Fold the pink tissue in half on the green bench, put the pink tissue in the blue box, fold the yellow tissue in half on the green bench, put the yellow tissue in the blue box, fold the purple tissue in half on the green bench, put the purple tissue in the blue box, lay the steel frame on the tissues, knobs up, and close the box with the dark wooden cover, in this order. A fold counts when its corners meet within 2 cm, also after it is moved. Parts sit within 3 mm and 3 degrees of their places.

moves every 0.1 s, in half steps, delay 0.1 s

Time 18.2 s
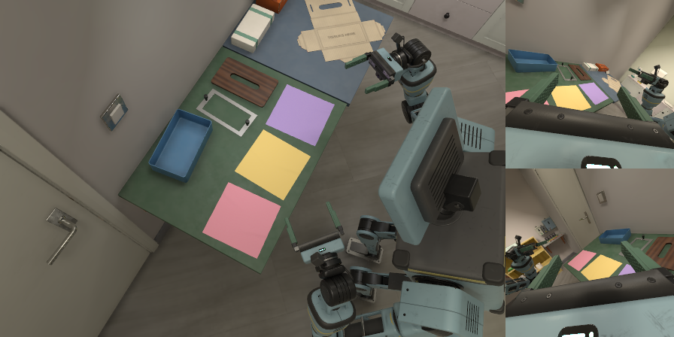C569 R588748426409507459461520590110e669814439 L546752319470508595591474531110e569817234

hold
R500496500 L500496500
R501484498e513480503 L500484500e499480492
R501468498e520462504 L501468498e502464486
R503456500502500501500e517452504 L503456500e502452486
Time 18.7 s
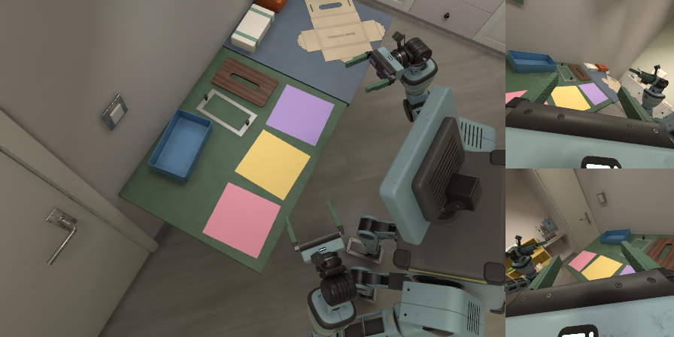C569 R588746426409506459461520590110e670813440 L546749319470507595591474531110e568815233

R502448501e515446507 L503448500500500500500e498444490
R500442500e512440510 L500442500500500503500e494440492
R500450500e510446506 L500448500e498446493
R500456500e509454502 L500456500e502454494
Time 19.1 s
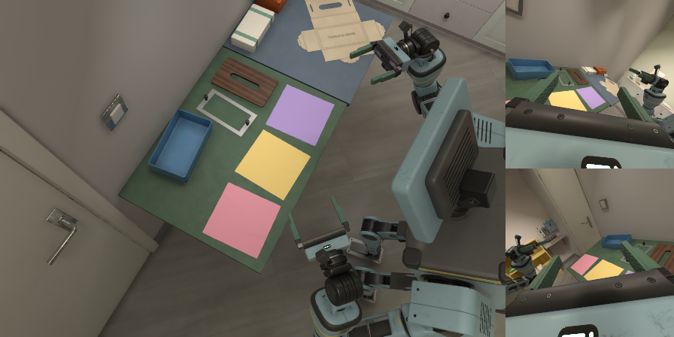C569 R588734426409506459461519590110e673801441 L546738319470507595592475531110e568803231

R500460500499500502500e508458499 L500458500e505456494
R500458500e508456499 L500458500e506454492
R501460498e507456498 L501460498e509456492
R501458498e507454498 L501460498e511456493
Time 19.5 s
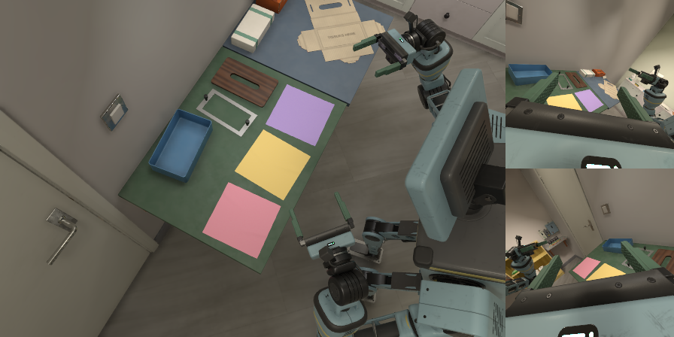C569 R589725426409505459461519590110e675791442 L546728319470507595592475531110e568793230

R500460500e508456496 L500462500e512456492
R499462502e510454498 L499462502e513454490
R499468502e512458495 L499468502e517456488
R499478502500500497500e515464489 L497478500e527464486
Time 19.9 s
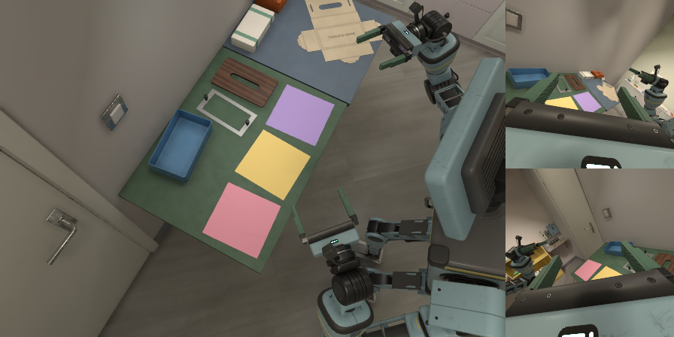C569 R588716426409505459461519590110e676781441 L546720319470507595592475531110e571783228

R497494500e515478492 L497496500500500497500e523480488
R497502500 L497504500
hold
R500496500
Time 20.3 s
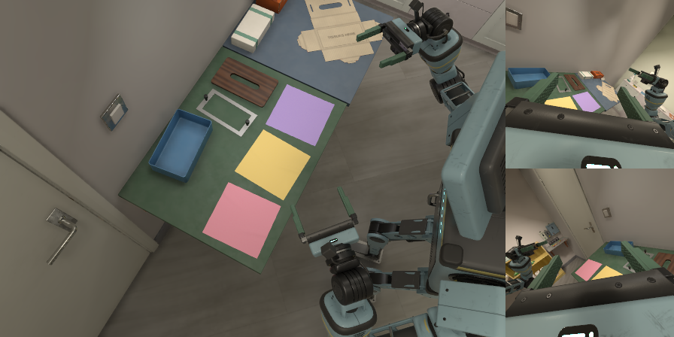C569 R588716426409507459461520590110e679776440 L546719319470508595591473531110e575779226

hold
hold
B504501499
B512503496
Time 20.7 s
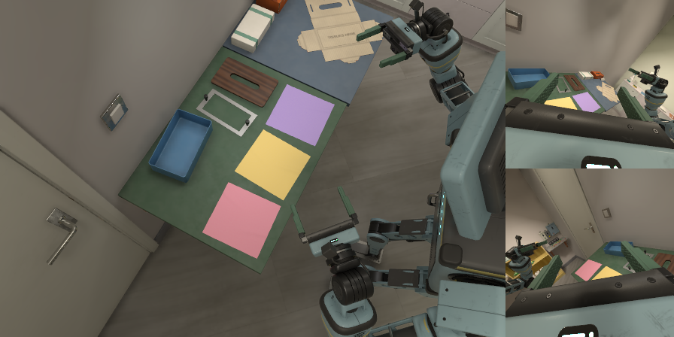C569 R588715426409506459461520590110e679776440 L546719319470507595591474531110e575779226

B523505491
B534507487
B544509484
B552511481
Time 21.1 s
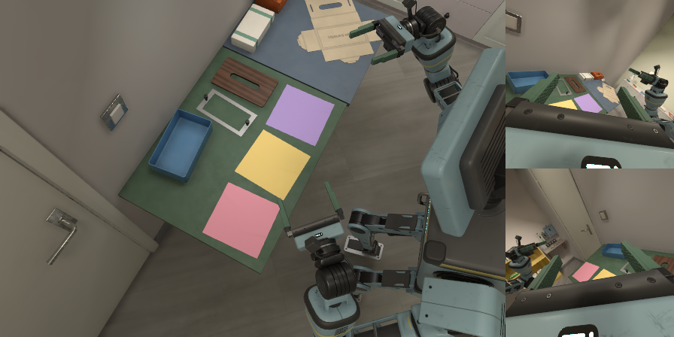C569 R581715429408506462464520591110e673776440 L535718323473507596592474528110e564779228

B558512478
B562513477
R499500502 B565513476
B566513476
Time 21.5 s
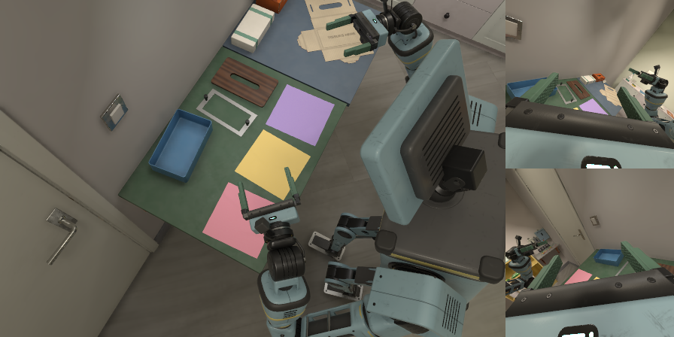C569 R562715436406506468470520593110e657776441 L511719334479507598594474522110e535779237

B565513476
B562513477
B556512479
B549510482
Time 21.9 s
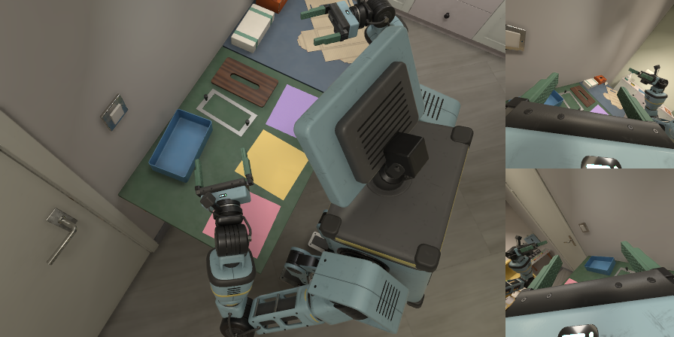C569 R543715446403507475476520595110e638776444 L484719347486507599595474515110e501778249

B541508484
B531506488
B521505492
B510503496
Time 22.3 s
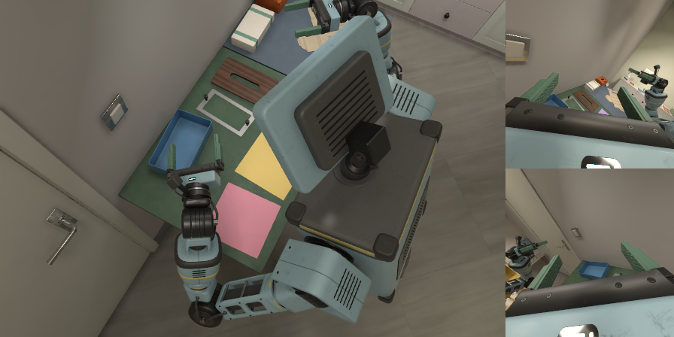C569 R532715452403507479480520596110e626776446 L469719356491507599596474511110e480778258

hold
hold
hold
hold
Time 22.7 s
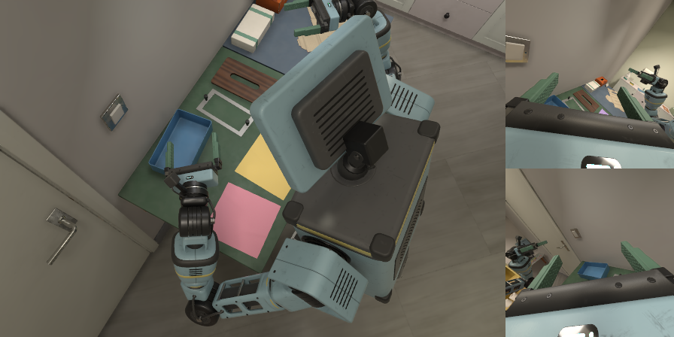C569 R533715452402506479481520596110e624776446 L469718356491507599596474511110e477778259

hold
hold
hold
hold
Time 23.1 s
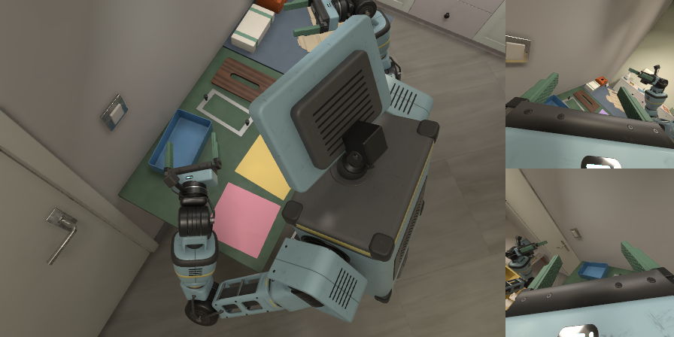C569 R532715452402506479481520596110e624776446 L469719356491507599596474511110e477778259

hold
R490516487501496498460 L501514496499502502460
R480534471505490497460 L502532488495506503460
R467554452508484496460 L503554481491510505460
R458568439509480495460 L505568475489512507460
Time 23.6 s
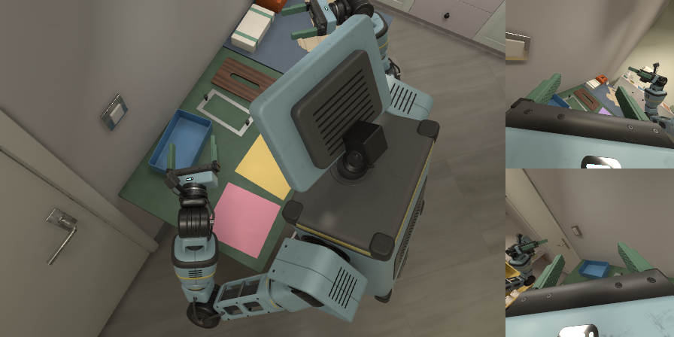C569 R530719449403508476478519596091e623778445 L469722355493509599596475509095e478780256

R451578431511478493460 L505576473488514508460
R451580431512478492463 L505578473488514508460
R454582430512478492500 L506580474488514508500
R455580432512478492500 L507578472488514508500
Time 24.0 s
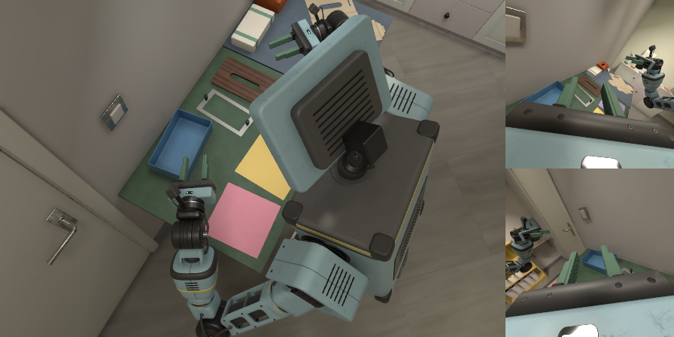C569 R520735435409515462464512592034e621782442 L470737350502517599598481502037e486783245

R458580429511476493500 L509578471487514510500
R462582427511476493500e473522485 L510580469487514510500
R467582423512478492500e474522484 L513580469488514508500
R473580420512478492500e476520485 L514578467486514507500
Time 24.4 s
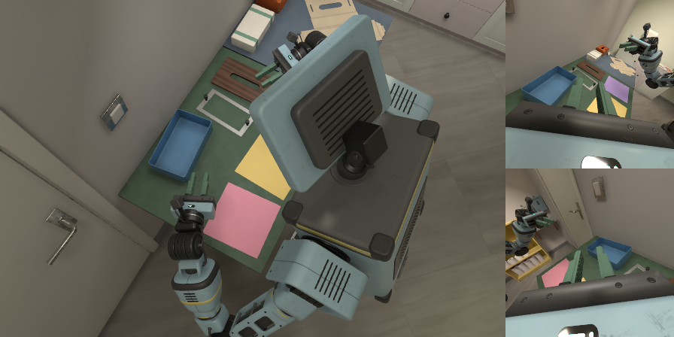C569 R511752419417523449449507586026e617786439 L472754344510526596599487493026e494785235

R479580420512478492500 L517578464486514507500
R484580419511478493500 L519578464488514508500e537504468
R491578417511478493500 L522576464488514508500e536504470
R495580415512478492500 L524576462488514508500e534498469
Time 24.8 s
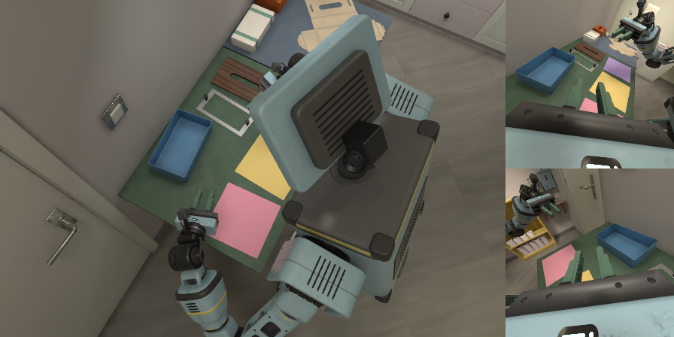C569 R506769402428532438436503577026e612791436 L475771336518535592598492484026e502786227

R498578415512478492500 L525576461486514507500e535494467
R502576413511478493500 L528574461488514508500
R508576413511478493500 L529574459488514508500
R512576411511478493500 L529574459488512508500
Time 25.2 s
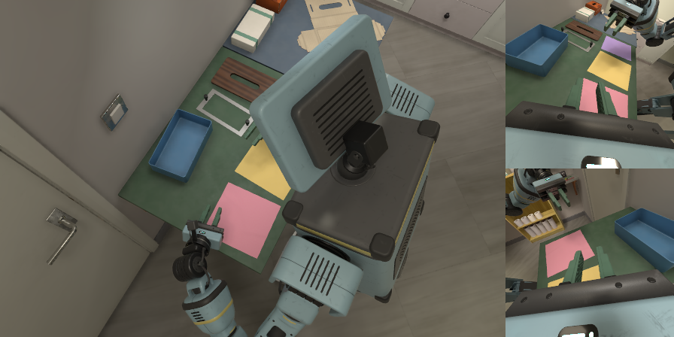C569 R505786383441541430424501565026e608795430 L481787328525544586596496474026e509785220

R511574412511480493500 L530572460488512508500
R511574412511480493500 L532572459486514507500
R511570415511480493500 L529570459486514507500
R508566421511482493500 L526566462489512507500
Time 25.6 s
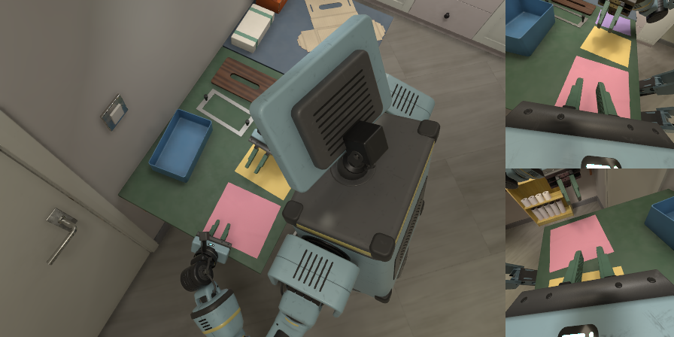C569 R508802364454549426415500552026e604800423 L488803319530553579594499465026e516783214

R507550441507486495500 L520550473493508505500
R506532461505490497500 L513532482495506503500
R504516483 L506516492
R499506494 L503506497
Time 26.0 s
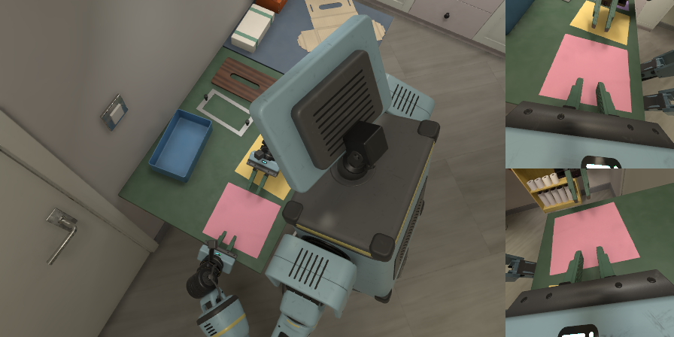C569 R510813350464555424409500542026e599803418 L492814313534559574591500459026e520781211

hold
R500500500
hold
hold
R501518496e505506488 L504518498
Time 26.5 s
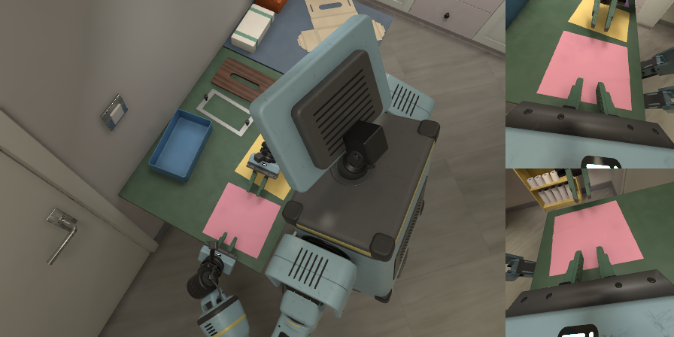C569 R510814349465555424409500542026e599803417 L492814312534559573591500458026e520781211

R502536491 L508536496
R502538488 L509540495
R501530493 L505532497
R501526496 L503526500
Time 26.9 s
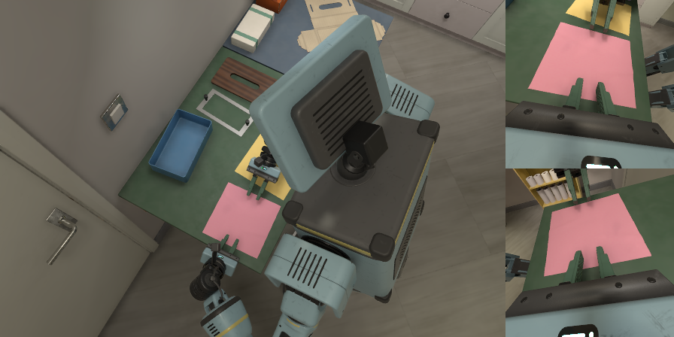C569 R510821348465555424409500542026e601805415 L494821311534559573591500458026e523783211

R501522498 L500520500
hold
hold
R500510500
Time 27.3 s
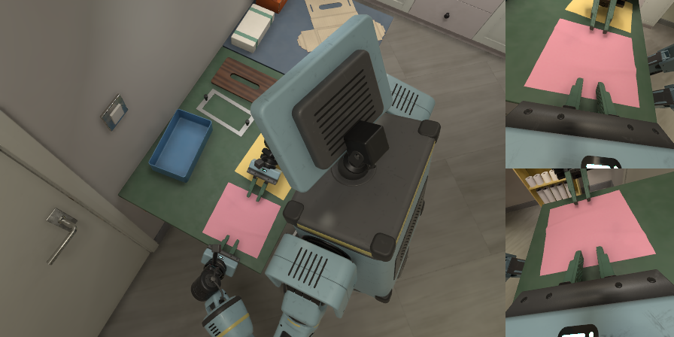C569 R510823347464554424409499542026e602805414 L494823312534558574591500458026e524783212

hold
R500510500503498497495 L500510500496500502495
R500508500 L498508499
R500506500501500498490 L498506499499500502496
L498504499
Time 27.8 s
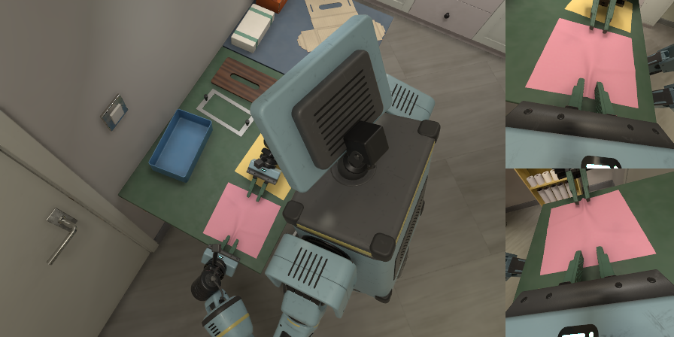C569 R510823347465555424409500542026e601805414 L494823312534559573591500458017e523783212

R500506500501500498490 L498504499499500502495
R500506500501500498490
R500506500501500498492 L498504499497500500494
R500506500501500498493 L498504499497500500494
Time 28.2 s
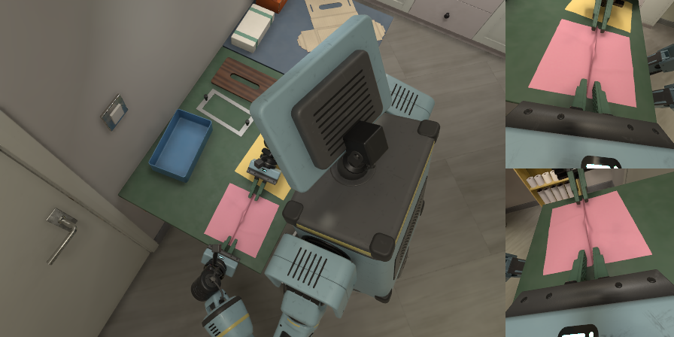C569 R510823347465554424409500542007e602805414 L494823311534559574591500458005e524783211

L500504500499500502495
R500504500501500498495
hold
L500502500
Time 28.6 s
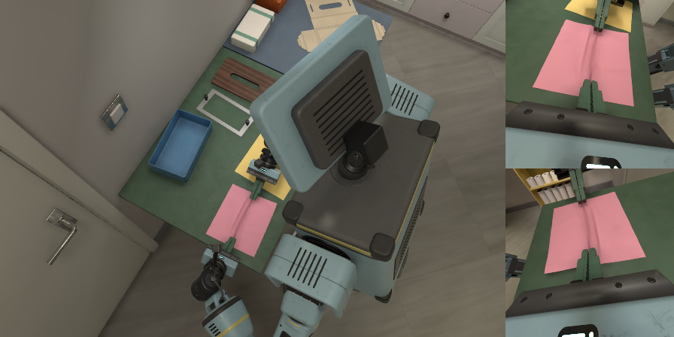C569 R510823347465554424409500542001e602805414 L494823311534559574591500458002e524783211

R502500501 L500498500
R502490501 L500488500500500500500
R500480500 L500480500
R500482500 L500484500
hold
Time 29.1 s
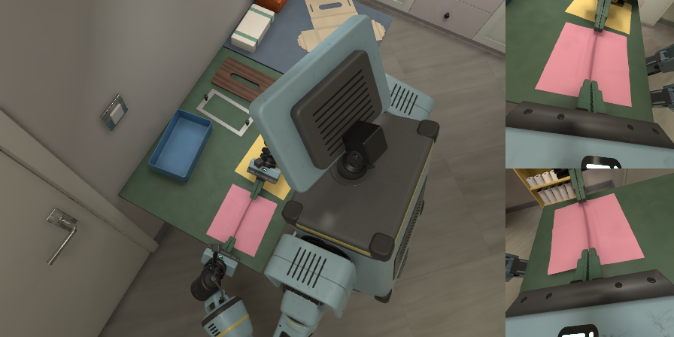C569 R510821347465555424409500542001e601805415 L494821311534559573591500458002e523782211

hold
hold
hold
R501474498498500496500 L501474498498500496500e494496498
R505446497498500490500 L505444497495500491500e484486492
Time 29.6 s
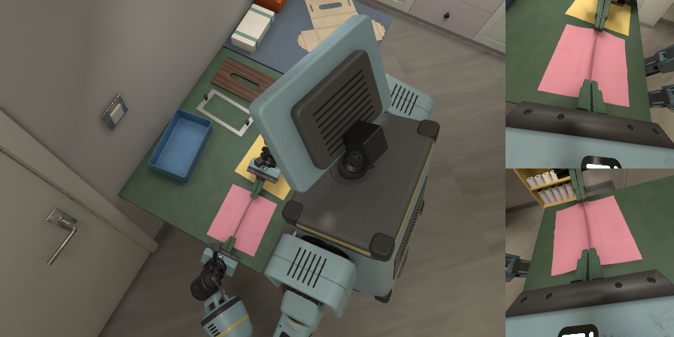C569 R510820347465555424409501542001e601805415 L494820311534559573591500458002e523782211

R508424496494500485500 L509424495492500485500
R511414493491500480500 L512416495490500478500
R514410493489500475500 L512412495489500475500
R512420495489498475500 L509420495489500475500
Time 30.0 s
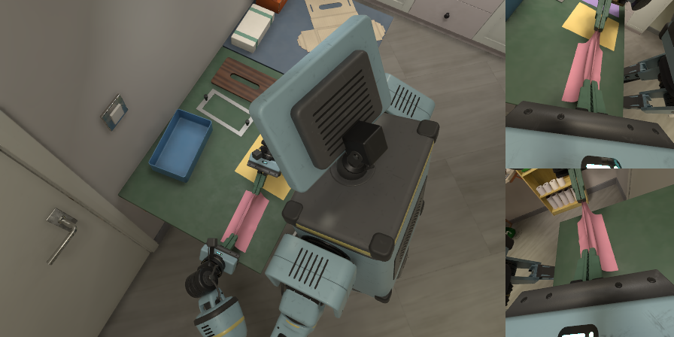C569 R512803346472555421410514542001e594804417 L496803310541559570590486459002e517778208

R496454502491498482500 L497454500491500482500
R481492507493500489500e477498494 L482492509496500489500
R473518514e489502491 L473518514498500493500
R469528516 L469528516
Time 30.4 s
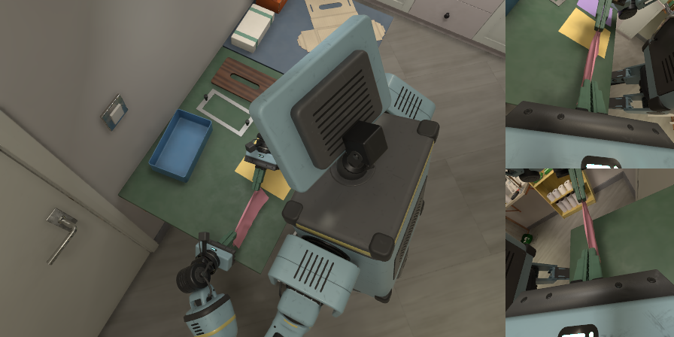C569 R510795347478553418412526540001e586802417 L494795311548557567588474460002e510774209

R459534518500500500500 L461534519
R452538523 L452536523502500501500
R448540525502500504500 L447540523503500505500
R447542526504500508500 L447542523505500509500
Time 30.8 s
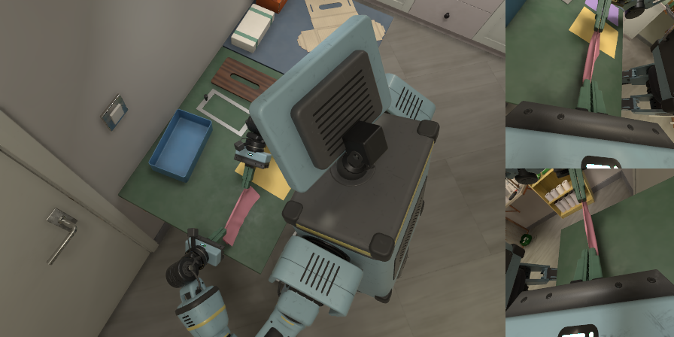C569 R501803351479553418412526540001e583802417 L486803315548557567588474460002e505779216

R448544525507500514500 L448544522504500514500
R450546523509500518500 L450546523506500518500
R455546520509502520500 L454546521509500520500
R462544518509502520500 L462544518509498520500
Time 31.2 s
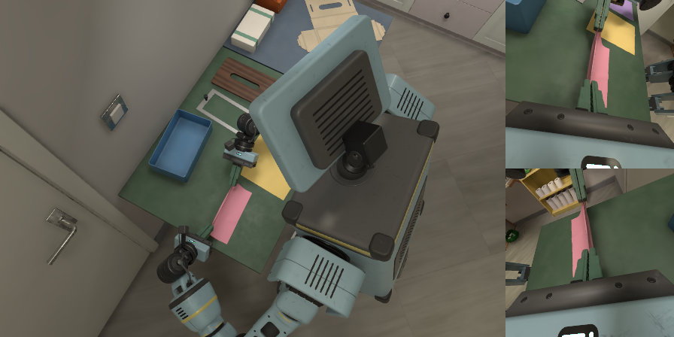C569 R490812356473555421410515541001e579801416 L474812320542559569590485458002e502784224

R470540514509500518500 L471542513507498519500
R477536512508500515519 L478536510507500516519
R486522507505500509500 L486520504505500509500
L496506502
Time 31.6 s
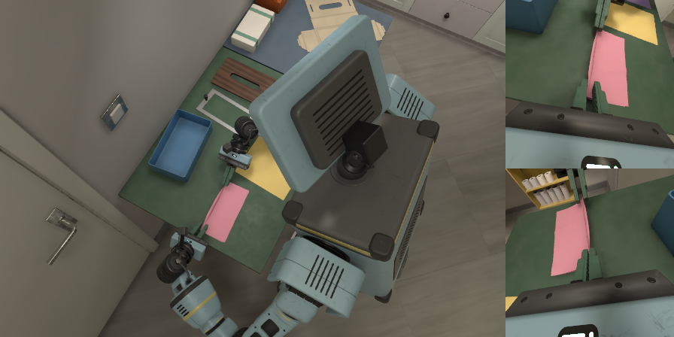C569 R484821359466555424409501541009e578801415 L469821323534559573591499458019e503788228

L500500500
R501498498502502501506 L500500500499500502505
R501500498507502498500 L500500500495500503500
R498500499514500493500 L500500503488500505500
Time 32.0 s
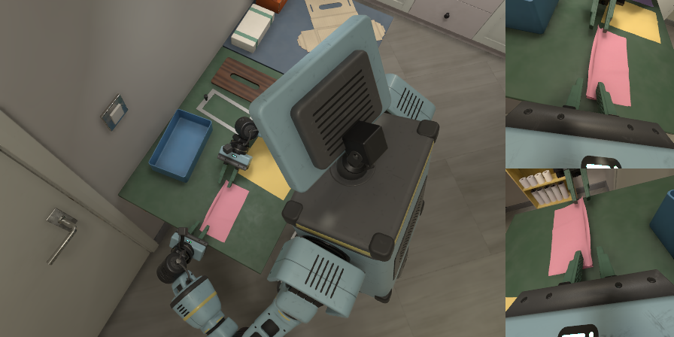C569 R484821359465556425409500542026e579801415 L468821323533560573591500458026e504788228

R498500499520500488500 L500500503480500509500
R498500499527500486500e466486500 L500500503473500511500
R498500499533500486500 L500498503470500514500
R498498496533500486500 L499498502470500514500e475492518
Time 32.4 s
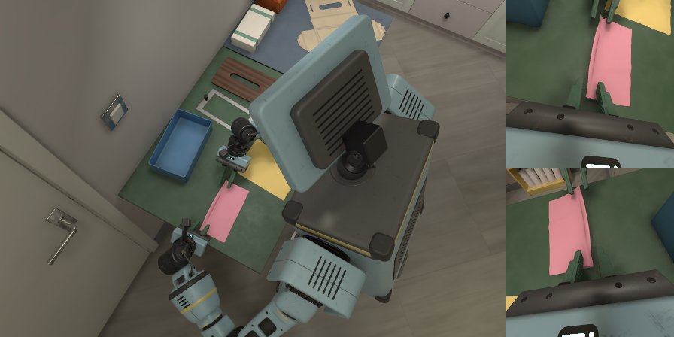C569 R484821359470570435409500542026e574799416 L469821324529573562591500458026e500786228

R498500499534500484500 L500498500469500513500
R498498499533500483500 L500498503469498513500
R497498500534500484500 L500498503469498516500
R500498500533500486500 L500498500469500516500
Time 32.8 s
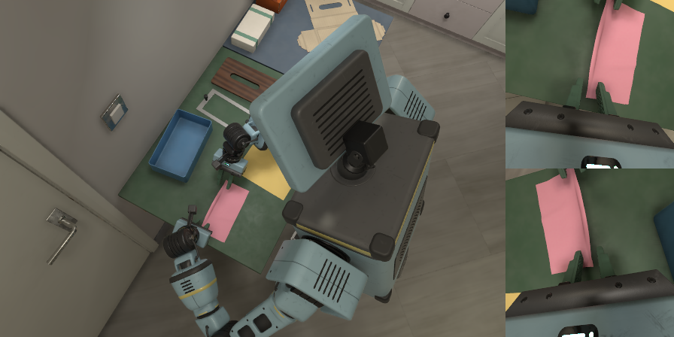C569 R484820358480587455409500542026e563795415 L468820324520588543591500459026e494784233

R500496500531500484500 L500496500470500514500
R500496500530500486500 L499496502473500511500
R497496500525500489500 L499496502478500510500
R499498502516500493500 L500496500486500507500
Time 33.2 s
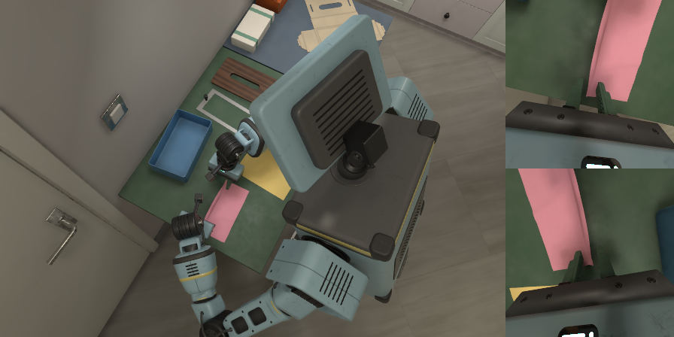C569 R483820358489597476409500542026e553789412 L468820324511597524591500458026e488783240

L503498500493500502500
L500500500
hold
hold
R503508497500502500500 L501508498500502500500
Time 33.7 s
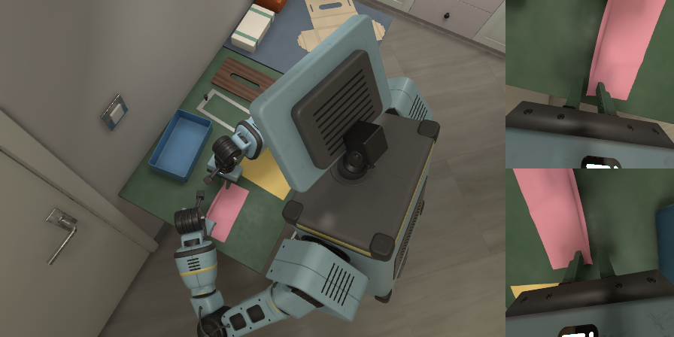C569 R483820359491598481409500542026e550787411 L468819324509598519591500459026e487783243

R507518495 L503518500500504500500
R505522497500502500500 L503522500
R503520500 L500520500
L500512500
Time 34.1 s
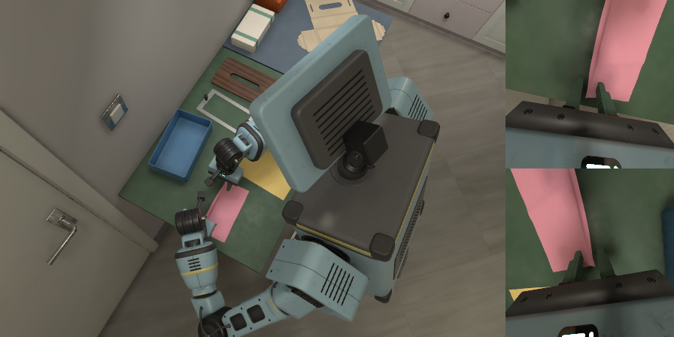C569 R484822358491598481410500543026e551789411 L469822324509598519590500457026e487784242

R500504500500500500487 L500504500500500500488
hold
R499500502500500500474 L500500500500500500479
hold
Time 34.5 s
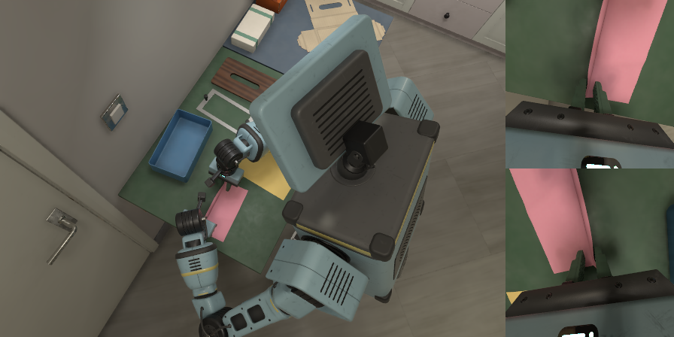C569 R484824358491598481410500543013e551789411 L469824324509598519590500457014e488784242

R500500500
hold
hold
R499478507 L498478506
R498454512e484474526 L498454512
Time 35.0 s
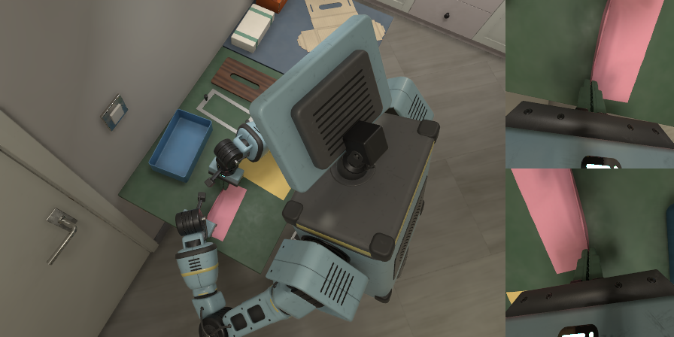C569 R484824358491598481410500543002e551789411 L469824324509598519590500457002e488784242

R497432519e471452544 L497432519
R498424522e469442550 L499424523e460468524
R497420531e476442548 L498420530500500500500e445448525
R497426541500498500500e485442550 L498426540500500503500e445442532
